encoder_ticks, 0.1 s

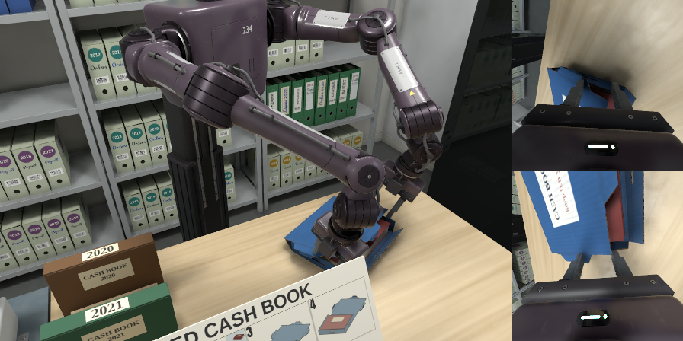R joints 92 14 -127 61 -64 38 56, 514 -126 57, -31 14 -94, 94 -9 -33, 52. L joints 92 14 -127 61 -64 38 55, 515 129 57, -31 -14 -94, 94 8 -32, 52. Torso joints 825. Base. Camera 821 -669 693, -58 61 -54, 74 68 -3
3090,2209,604,2743,1324,2475,2681,52,3092,2207,599,2739,1322,2478,2670,52,825,0,0,2048

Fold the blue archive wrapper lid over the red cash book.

3082,2233,621,2780,1369,2396,2697,47,3083,2232,616,2777,1370,2399,2684,47,822,0,0,2048
